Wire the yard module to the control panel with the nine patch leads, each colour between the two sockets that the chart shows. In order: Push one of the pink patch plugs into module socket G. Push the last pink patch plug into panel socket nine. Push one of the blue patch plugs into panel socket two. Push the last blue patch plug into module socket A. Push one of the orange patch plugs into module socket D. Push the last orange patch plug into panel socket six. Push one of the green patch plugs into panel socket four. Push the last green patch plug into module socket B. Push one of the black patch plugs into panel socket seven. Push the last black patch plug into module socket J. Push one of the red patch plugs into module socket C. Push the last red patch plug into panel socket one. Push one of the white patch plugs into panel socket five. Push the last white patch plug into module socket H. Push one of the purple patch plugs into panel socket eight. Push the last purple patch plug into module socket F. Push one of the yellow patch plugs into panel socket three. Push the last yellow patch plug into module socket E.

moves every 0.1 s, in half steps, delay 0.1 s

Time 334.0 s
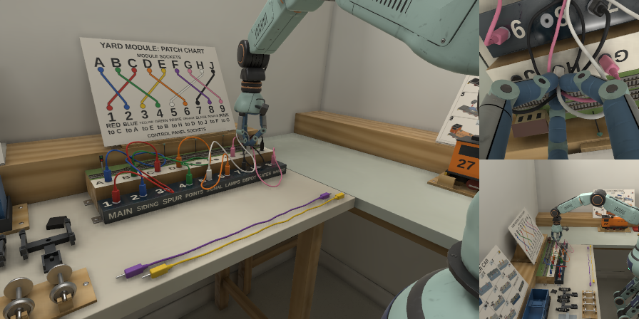C519 R508558457499600500401499514003t500491646i507504643m489503646e537463382

Rt500512494
R500518500
R500510500t500509495i491495496m514495492
R500500500t500500498i499499500m505500497
R500492500t500493500i507504503m497505500
R500486500t500491501i509505503m495506501
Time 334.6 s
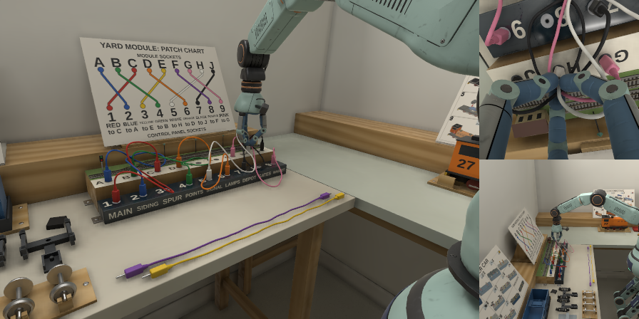C519 R508558457500600499401500514004t500490646i508505644m489504646e537462382

R500486500t500491502i509505503m495506501
Rt500496501
Ri502501500m499501500
R500500500
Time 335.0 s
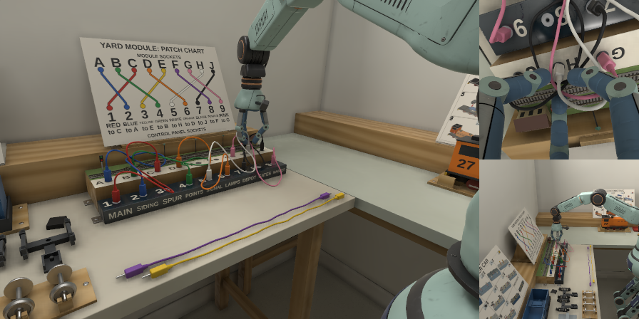C519 R508556457500600500401500514022t500481647i516510647m484510647e537461382

Ri499499500m500499500
hold
R500494500500500498500
R500476498501496496500
R505458491501492494500
